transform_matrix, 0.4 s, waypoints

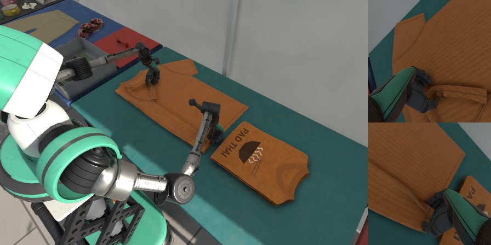R 510 -243 28, -48 0 -88, 87 -1 -48, 42, tips 15 18 124, 21 75 125, 4 75 125, -12 76 122, -27 78 109. L 618 256 30, -48 0 -88, -88 0 48, 42, tips 15 -18 125, 21 -76 125, 4 -76 125, -13 -76 122, -28 -78 109. Base. Camera 19 -607 902, 45 45 -77, 67 -74 -5
right matrix: 0.013 0.875 -0.484 0.510 1.000 -0.014 0.001 -0.243 -0.005 -0.484 -0.875 0.028; gripper: 0.042; thumb: 0.015 0.018 0.124; index: 0.021 0.075 0.125; middle: 0.004 0.075 0.125; ring: -0.012 0.076 0.122; little: -0.027 0.078 0.109
left matrix: 0.004 -0.877 -0.480 0.618 -1.000 -0.004 0.000 0.256 -0.002 0.480 -0.877 0.030; gripper: 0.042; thumb: 0.015 -0.018 0.125; index: 0.021 -0.076 0.125; middle: 0.004 -0.076 0.125; ring: -0.013 -0.076 0.122; little: -0.028 -0.078 0.109
base: 0.000 0.000 0.000

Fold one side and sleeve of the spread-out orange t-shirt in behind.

right matrix: 0.004 0.936 -0.353 0.522 1.000 -0.005 -0.003 -0.243 -0.005 -0.353 -0.936 0.029; index: 0.021 0.076 0.125; middle: 0.004 0.076 0.125; ring: -0.012 0.075 0.122; little: -0.027 0.077 0.109
left matrix: 0.003 -0.938 -0.348 0.630 -1.000 -0.005 0.004 0.257 -0.005 0.348 -0.938 0.031; gripper: 0.043; thumb: 0.015 -0.018 0.124; ring: -0.013 -0.075 0.121; little: -0.027 -0.078 0.109
